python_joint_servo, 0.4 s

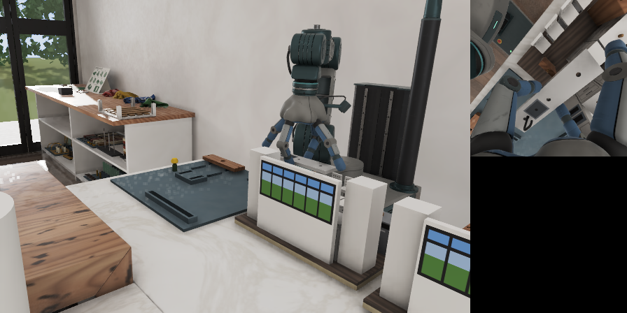R joints 0 -30 -21 116 4 85 27, 425 111 144, 0 -1 -100, 100 0 0, 43, tips 0 -30 157, 120 0 141, 0 32 157, -117 0 143. Torso joints 595. Base. Camera 1131 688 404, -63 -73 -28, -76 65 3
arm.servo_j([-0.003, -0.532, -0.366, 2.025, 0.068, 1.486, 0.470])
arm.gripper.move(0.043)
arm.move_thumb(0.000, -0.030, 0.157)
arm.move_index(0.120, 0.000, 0.141)
arm.move_middle(0.000, 0.032, 0.157)
arm.move_ring(-0.117, 0.000, 0.143)
torso.move(0.595)
base.move(0.000, 0.000, 0.000)

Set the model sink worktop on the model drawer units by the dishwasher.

arm.servo_j([-0.202, -0.497, -0.170, 1.895, 0.009, 1.416, 0.691])
arm.gripper.move(0.028)
arm.move_thumb(0.000, -0.022, 0.153)
arm.move_middle(0.000, 0.017, 0.151)
